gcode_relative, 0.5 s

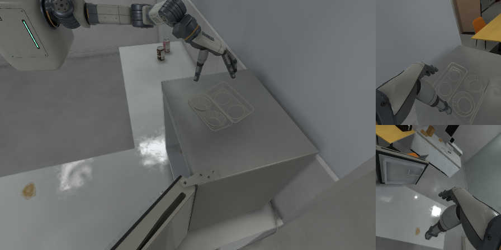R 383 34 791, 0 0 -100, 100 0 0, 96, tips 15 -12 123, 21 106 124, 4 106 125, -13 107 122, -28 104 102. L 388 668 623, 21 14 -97, -15 -97 -17, 96, tips 15 12 123, 21 -106 124, 4 -106 125, -13 -107 122, -28 -104 102. Camera 901 482 1007, -63 14 -76, 16 99 5

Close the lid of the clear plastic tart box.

T2 G91 G1 X15.8 Y41.6 Z-22.8 A-0.8 B-2.8 C14.2 S96.0
